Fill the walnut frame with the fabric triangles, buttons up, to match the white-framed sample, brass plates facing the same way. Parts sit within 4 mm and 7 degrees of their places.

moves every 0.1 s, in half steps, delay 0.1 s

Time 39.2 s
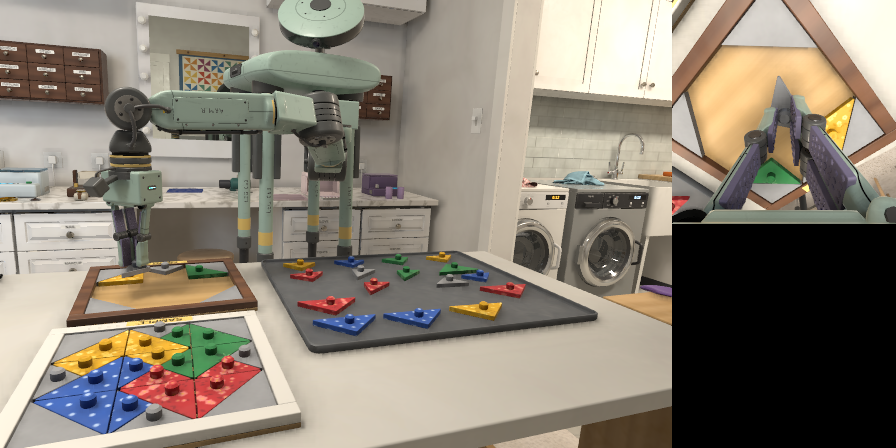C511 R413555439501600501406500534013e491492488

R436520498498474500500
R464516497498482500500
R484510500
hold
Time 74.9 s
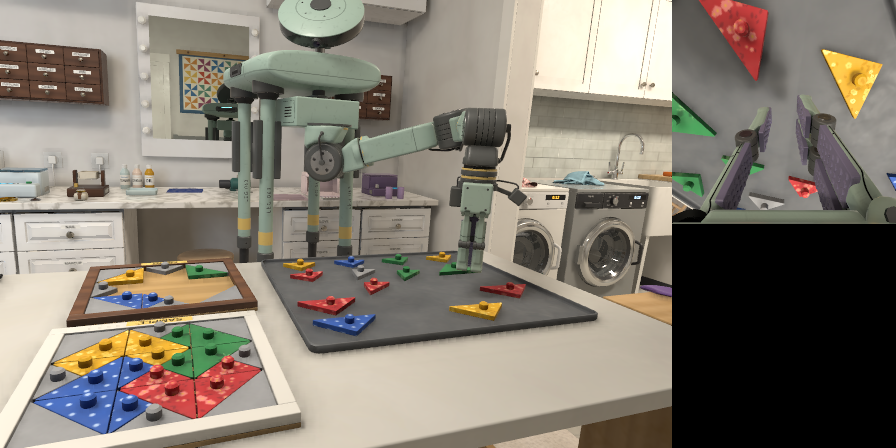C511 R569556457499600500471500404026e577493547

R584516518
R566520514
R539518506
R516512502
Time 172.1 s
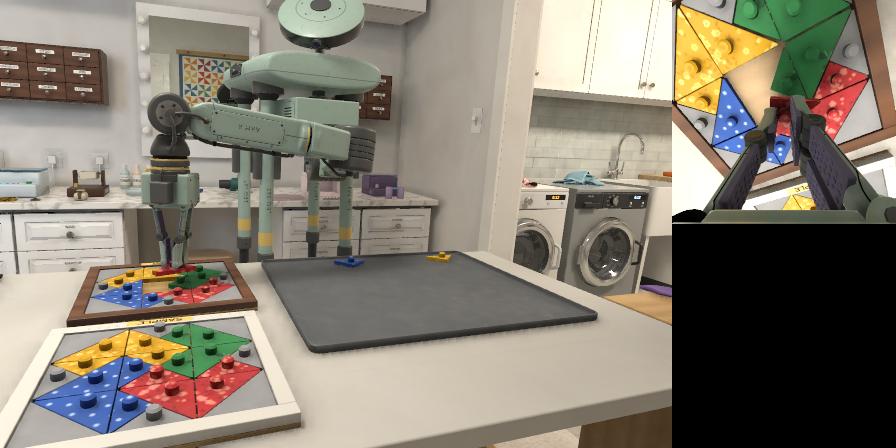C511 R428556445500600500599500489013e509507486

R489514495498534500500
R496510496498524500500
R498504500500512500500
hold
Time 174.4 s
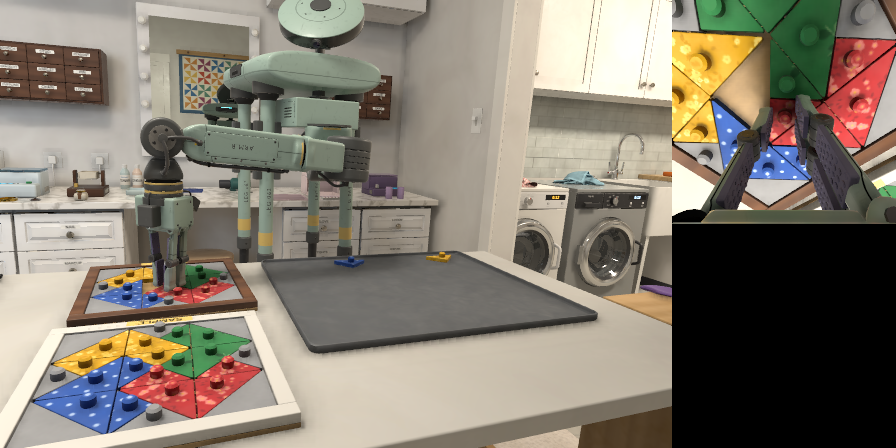C511 R427566444500600500594500465026e506512485

hold
R500492500
R500480500
R511468507500498500500
R532462519500496500500e535486507
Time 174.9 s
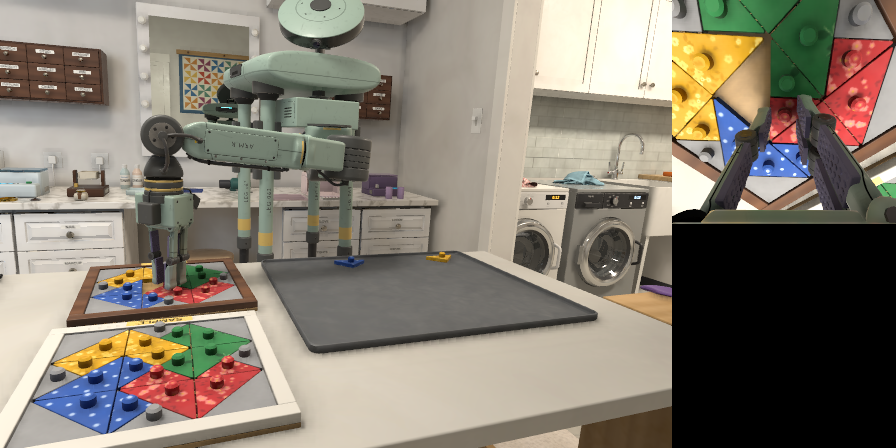C511 R427563444500600500594500465026e507510486

R558464535500494500500e563492512
R577472549500492500500
R590478560502492500500
R592484562502492500500
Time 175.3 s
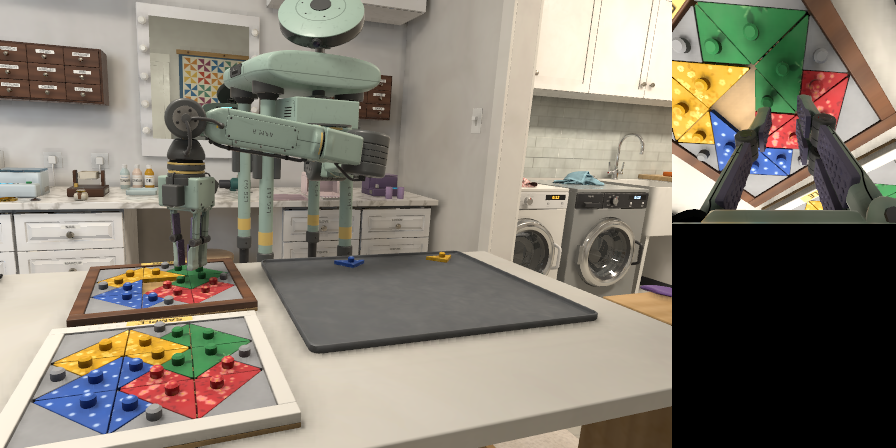C511 R437557450500600499595500468026e519509488

R594490561502492500500
R594492561502494498500e597486551
R594496561502494498500e596470561
R596496563502492500500e595474569
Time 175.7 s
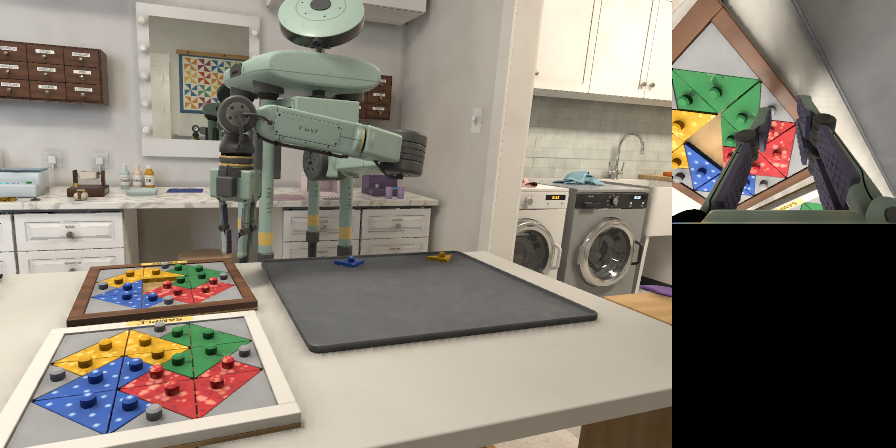C511 R456554463500600499596500473026e539507497

R596498563502492500500
R596500561502492500500
R596502561502492500500
R594504561502492500500
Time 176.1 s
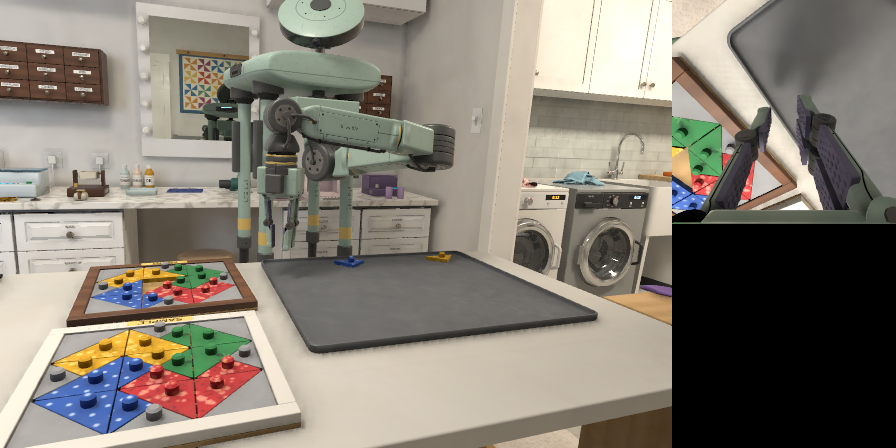C511 R476553476500600499598500479026e558505512

R596506563502494498500
R594510561502494498500
R592512560502492500500e557492615
R583516554502492500500e549486616
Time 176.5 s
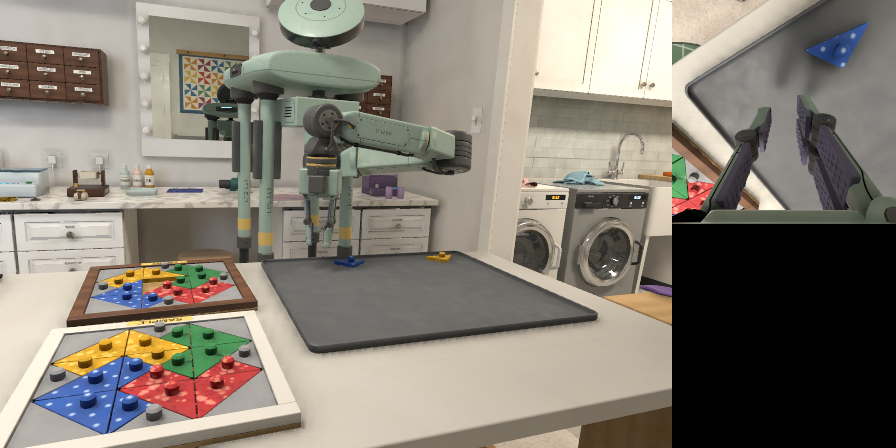C511 R495555489500600499599500483026e574508532

R569520546502494500500e533500595
R551526533502494500500
R532522519
hold
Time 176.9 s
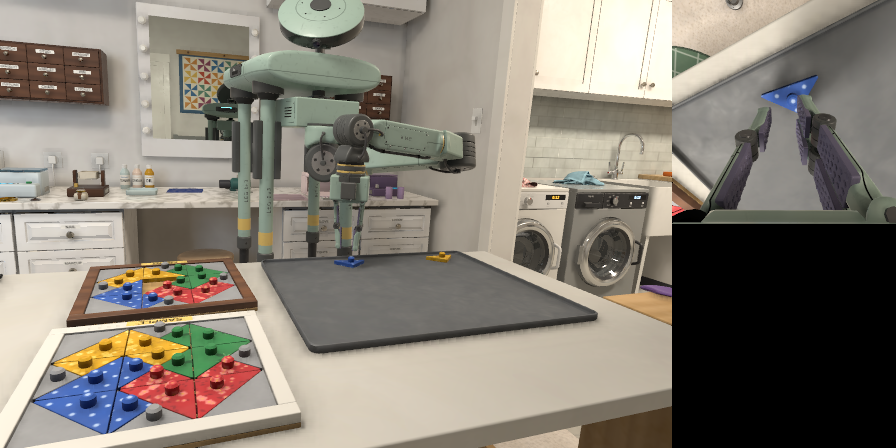C511 R510559498499600499599501488026e582508553

R502504502
hold
R500500500
R500508500
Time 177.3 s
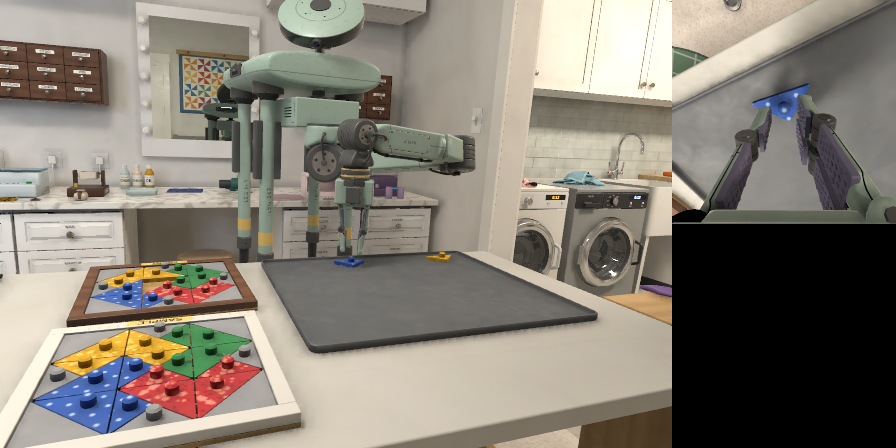C511 R511560499500600500599500489026e582509555

R500522500
R500530500
R500522500
R498510500
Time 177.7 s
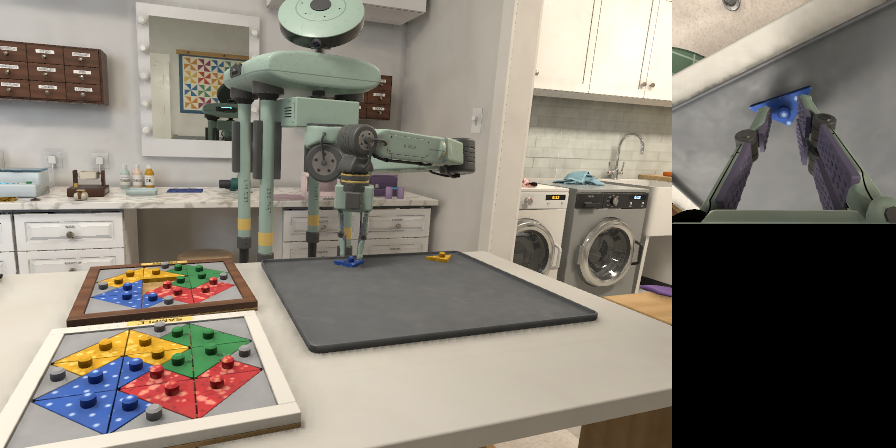C511 R512564499500600500599500489026e582511555

R498504500
R500502500
hold
hold
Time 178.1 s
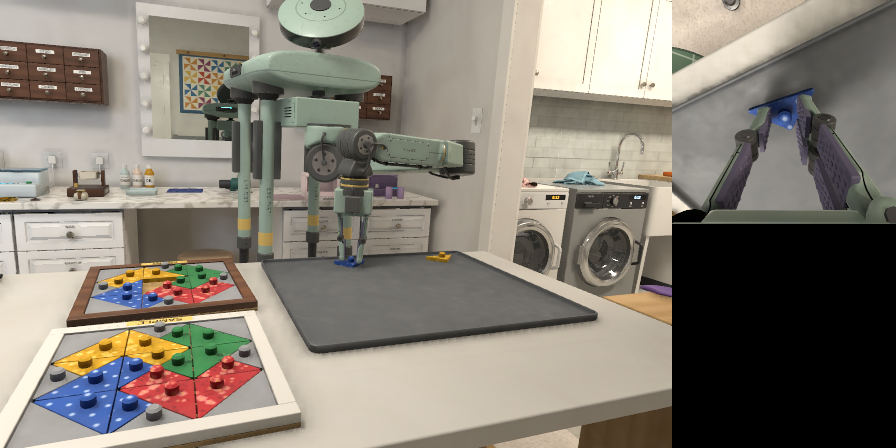C511 R511565499500600500599500489026e582512555

R500500500500498500474
hold
hold
hold
hold
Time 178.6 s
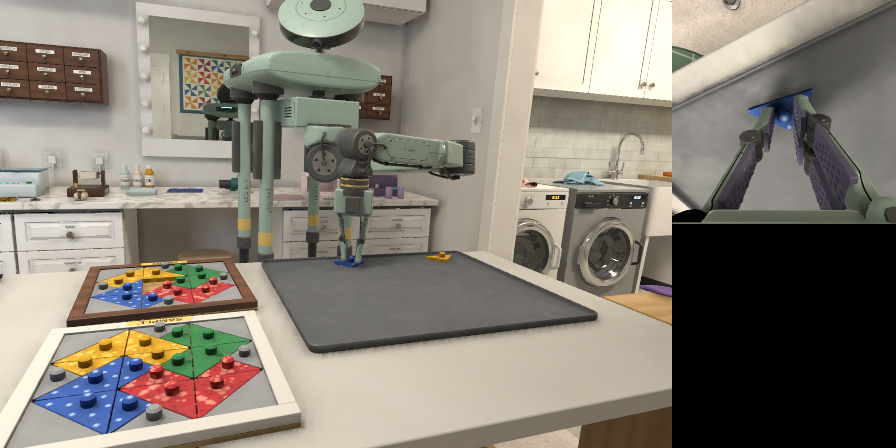C511 R511565499500600500599500490016e582512555

hold
hold
hold
R500490500
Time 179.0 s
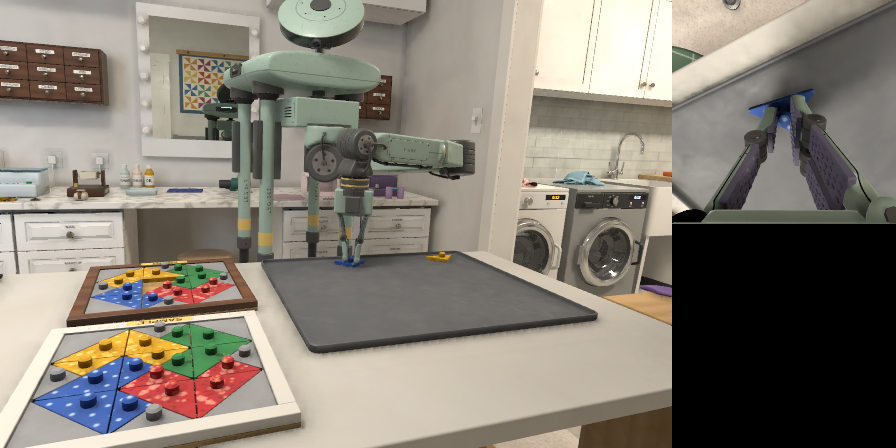C511 R511565499500600500599500490013e582512555

R500474500
R489462495500492500500
R472460485500476500500
R451466472500464500500
